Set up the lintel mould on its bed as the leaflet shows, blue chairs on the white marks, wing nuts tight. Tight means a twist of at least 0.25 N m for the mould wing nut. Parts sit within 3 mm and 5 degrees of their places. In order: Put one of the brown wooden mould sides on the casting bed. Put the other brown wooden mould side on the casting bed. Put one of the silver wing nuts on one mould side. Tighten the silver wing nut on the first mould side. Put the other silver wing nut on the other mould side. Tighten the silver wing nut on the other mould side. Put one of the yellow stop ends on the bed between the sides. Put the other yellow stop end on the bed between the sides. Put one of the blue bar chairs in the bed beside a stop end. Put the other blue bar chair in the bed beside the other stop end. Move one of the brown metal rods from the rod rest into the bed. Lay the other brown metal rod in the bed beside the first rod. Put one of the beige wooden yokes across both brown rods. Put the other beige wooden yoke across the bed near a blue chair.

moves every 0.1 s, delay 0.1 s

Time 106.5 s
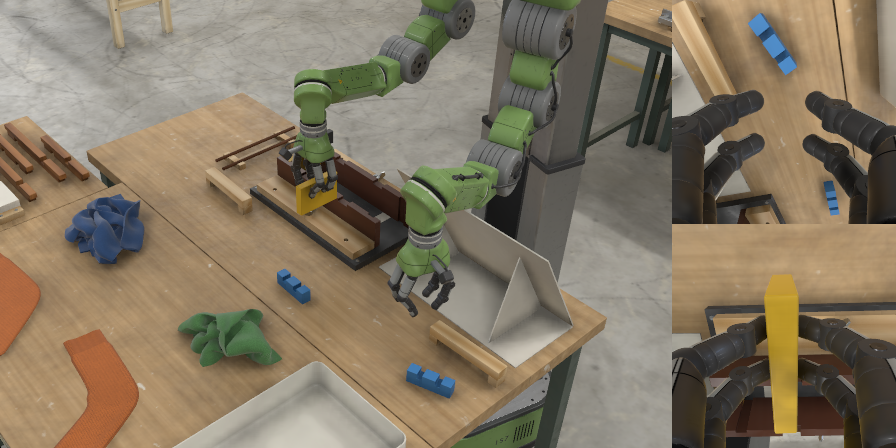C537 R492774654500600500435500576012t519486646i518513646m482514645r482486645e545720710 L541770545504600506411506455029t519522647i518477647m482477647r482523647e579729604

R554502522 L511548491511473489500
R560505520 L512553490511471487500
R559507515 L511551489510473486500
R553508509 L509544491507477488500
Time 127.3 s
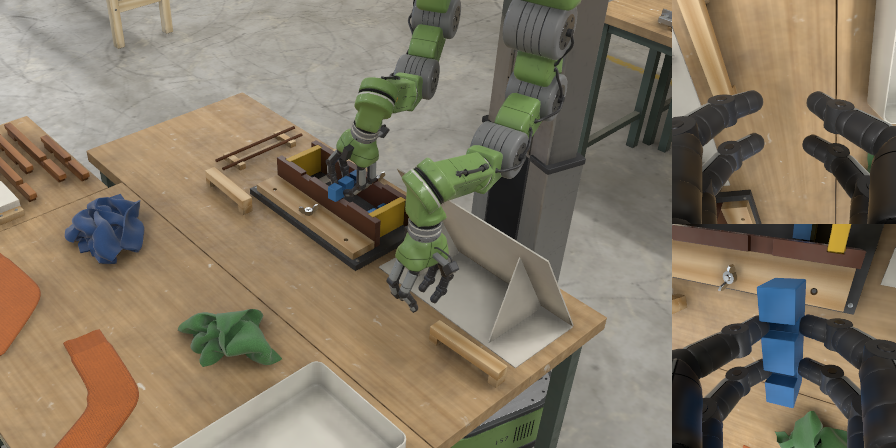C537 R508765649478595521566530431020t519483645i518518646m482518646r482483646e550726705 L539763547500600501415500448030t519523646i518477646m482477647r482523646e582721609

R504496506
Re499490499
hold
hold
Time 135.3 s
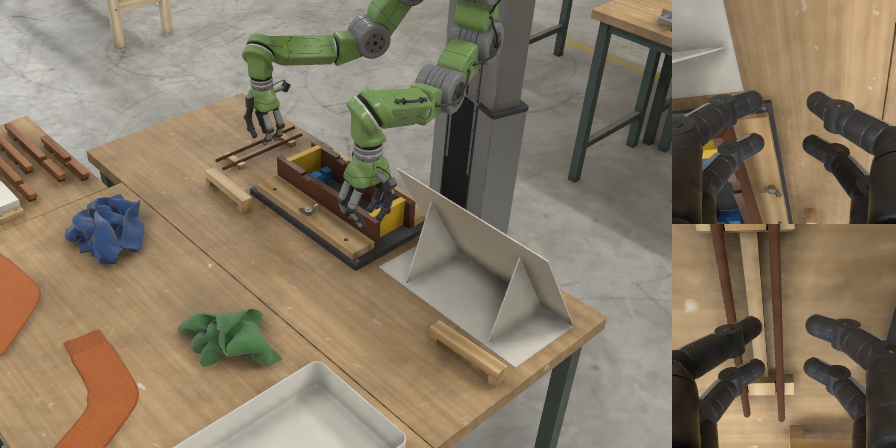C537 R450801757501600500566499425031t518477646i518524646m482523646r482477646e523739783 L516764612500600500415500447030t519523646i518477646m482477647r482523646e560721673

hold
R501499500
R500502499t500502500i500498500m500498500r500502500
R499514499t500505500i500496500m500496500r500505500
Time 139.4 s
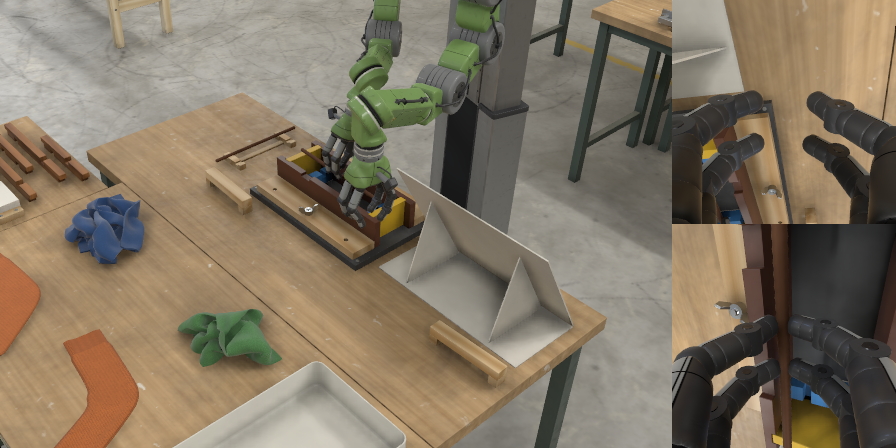C537 R502789691471593476571538560004t519490647i518510647m482510646r482490646e534740781 L517764612500600500415500447030t519523646i518477646m482477647r482523646e559721673

hold
hold
Rm500481490r500518491e499493499
hold
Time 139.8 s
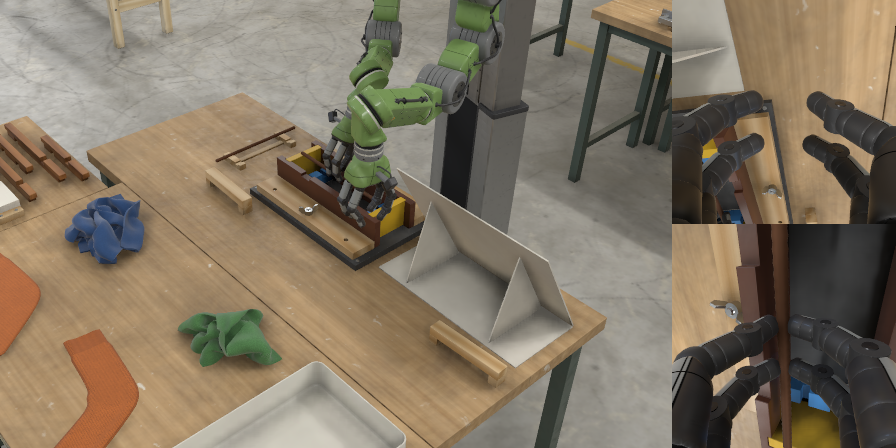C537 R502790691471593475571538560004t519490647i518510647m482510646r482490646e534740782 L517763612500600500415500447030t519523646i518477646m482477647r482523646e560721673

hold
R500503502
R500507502
R501514502
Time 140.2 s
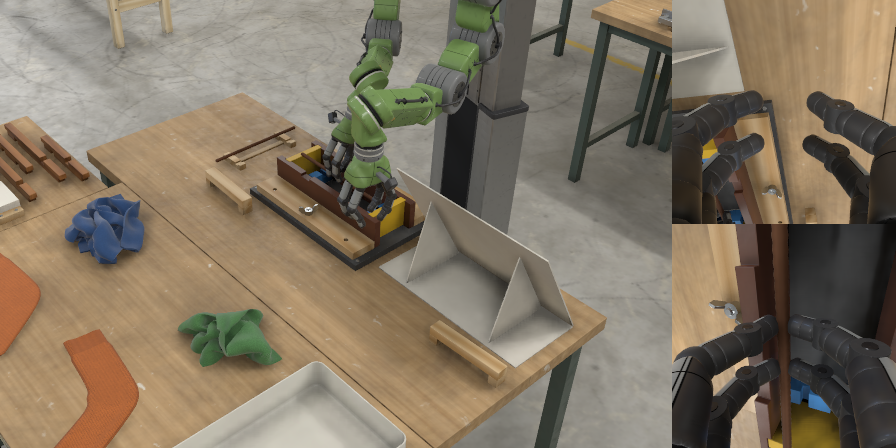C537 R502791691471593475571538560004t519490647i518510647m482510646r482490646e534739782 L517763612500600500415500447030t519523646i518477646m482477647r482523646e560721673

R501519502
R501524501
R500525501
R501523502
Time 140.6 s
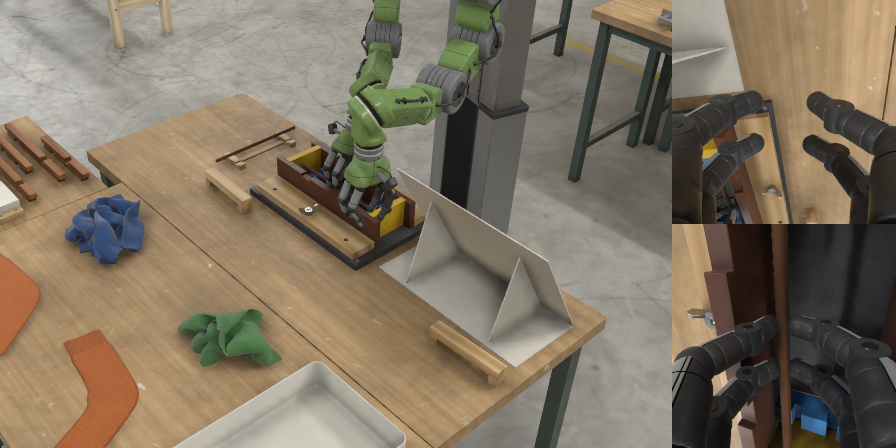C537 R502802691471593476571538560004t519490647i518510647m482510646r482490646e534741782 L517763612500600500415500447030t519523646i518477646m482477647r482523646e560721673

R500517501
R501509502
hold
R501499501
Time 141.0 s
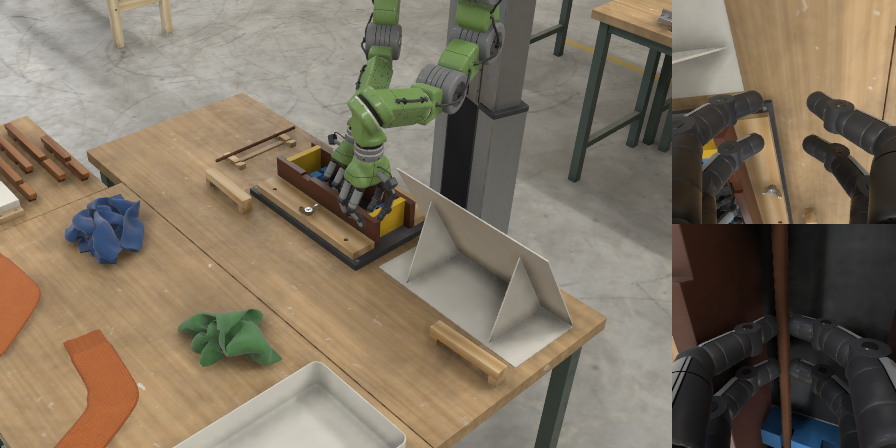C537 R502806691471593475571538560004t519490647i518510647m482510646r482490646e534742782 L517763612500600500415500447030t519523646i518477646m482477647r482523646e560721673

hold
R500500501t500510495i500484493m500485493r500514494
Rt500504498i500494498m500495498r500505498
Rt500499500i500501500m500501500r500499500
Rt500499500i500501500m500501500r500499500
Rt500498500i500502500m500501500r500498500
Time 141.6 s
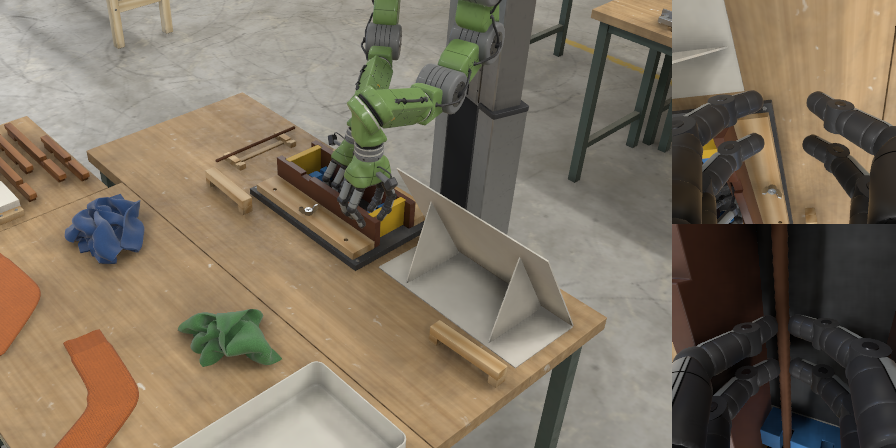C537 R502807691471593475571538560006t519489647i518511647m482511646r482489646e534742782 L517763612500600500415500447030t519523646i518477646m482477647r482523646e560721673

Rt500498500m500502500r500497500
R500499501500500499500t500498500i500502500
Ri500501499r500496500
Rm500501499
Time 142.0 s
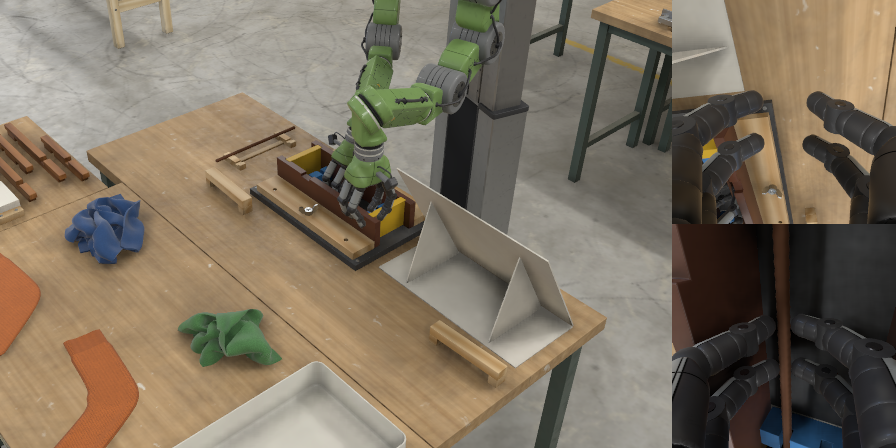C537 R502807691472593475571538560011t519486647i518513647m482513647r482488646e534742782 L517763612500600500415500447030t519523646i518477646m482477647r482523646e559721673

Rt500499500
R500497501i500501500r500495501
R501484501m500502500r500494501
R501468502t500498500r500493501
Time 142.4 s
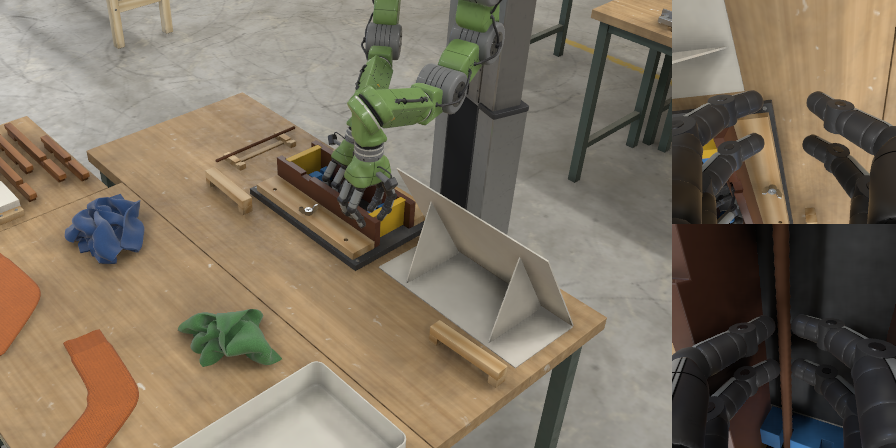C537 R502806691472593475571537560011t519486647i518513646m482513646r482489645e534742782 L517763612500600500415500447030t519523646i518477646m482477647r482523646e559721673

R497455505499502499500t500499500
R490451510499505498500m500499500r500494501
R474461519499513494500i500501500r500501500
R458477528499521490500m500500501
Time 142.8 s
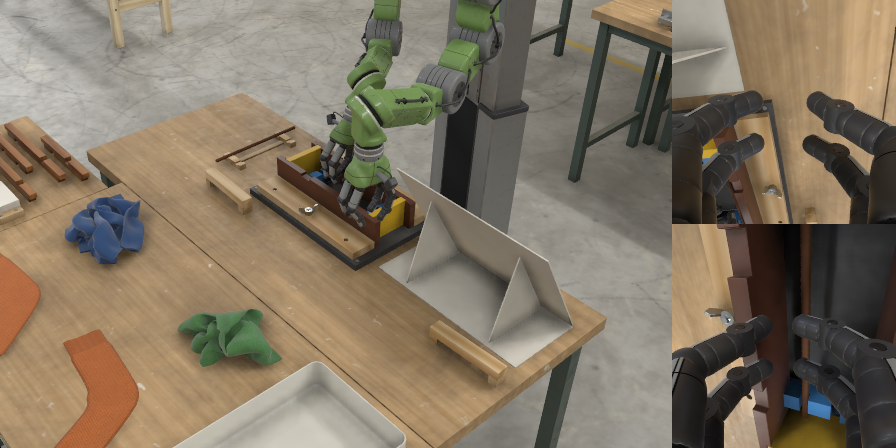C537 R501790693472593475573538557013t519485647i518514646m482515646r482483646e534739784 L517763612500600500415500447030t519523646i518477646m482477647r482523646e559721673

R449490533499525489500r500503500e496493498 Le500501500
R446496535499526490500
R448501539500527490500
R451504542500528490500
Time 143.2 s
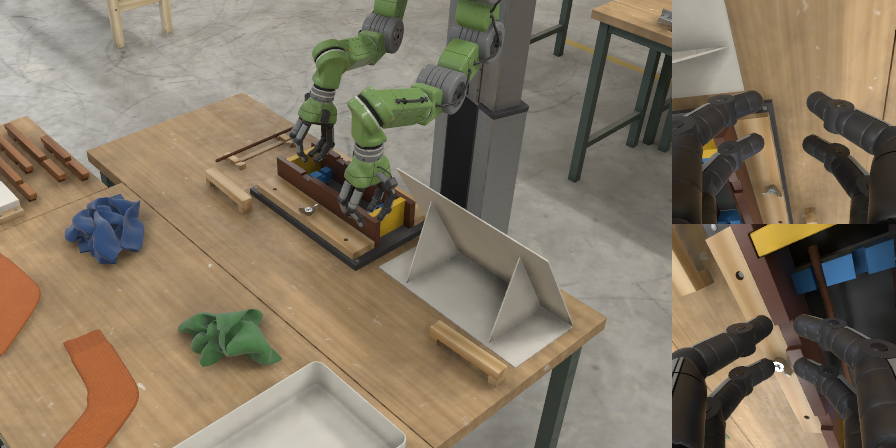C537 R481784705479596480592526529014t519485647i518515647m482515647r482485646e532737783 L517763612500600500415500447030t519523646i518477646m482477647r482523646e559721673

R456507545500529491500
R460510549501529491500
R466513553502529492500
R471516555502529492500
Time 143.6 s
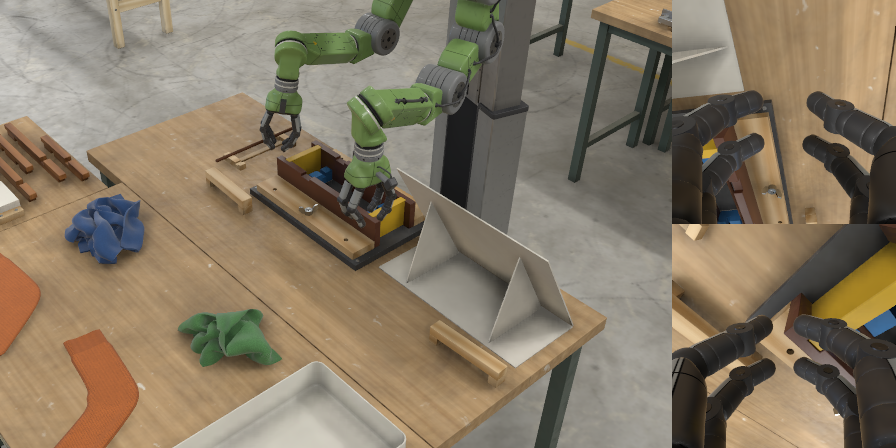C537 R462786724487598487599512489014t519485647i518515647m482515647r482485646e528737782 L517763612500600500415500447030t519523646i518477646m482477647r482523646e560721673

R475518556503528493500
R478519557503528493500
R481520557504527494500
R484519553504525495500
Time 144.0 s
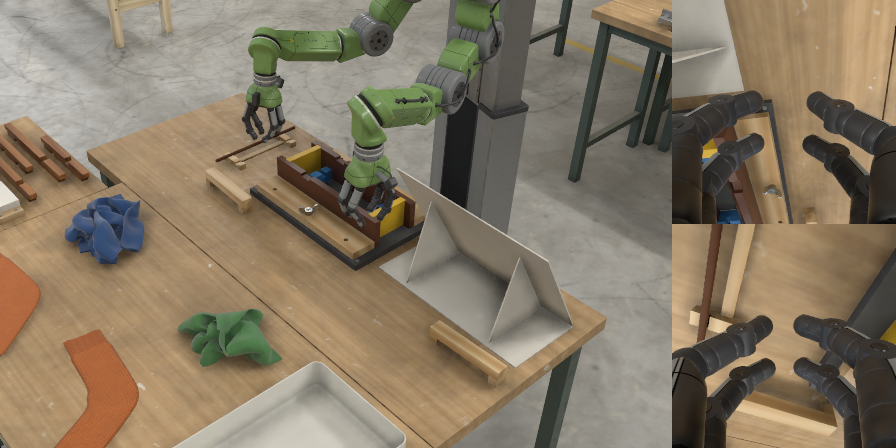C537 R450795750495600494584501446014t519485647i518515647m482515647r482485646e524738783 L517763612500600500415500447030t519523646i518477646m482477647r482523646e560721673

R487516544504520496500
R491512533503515497500
R496506519502509498500
R499501507
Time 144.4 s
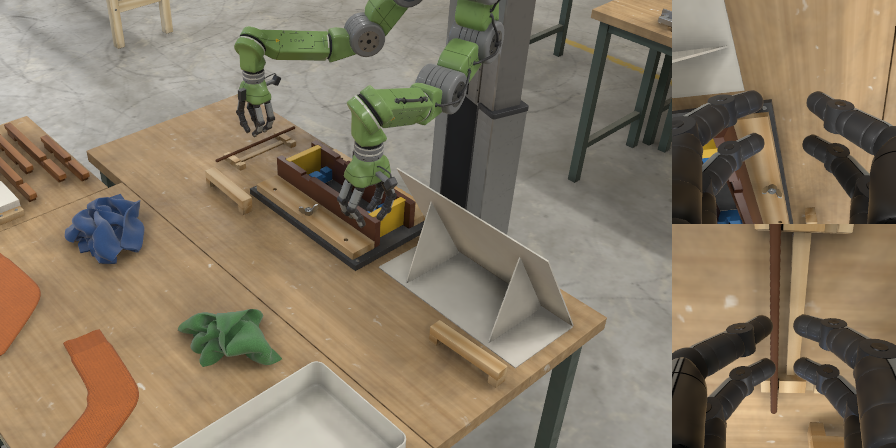C537 R445801767500600499567499426014t519485647i518515647m482515647r482485646e520738784 L517763612500600500415500447030t519523646i518477646m482477647r482523646e560721673

R501500501
hold
hold
hold
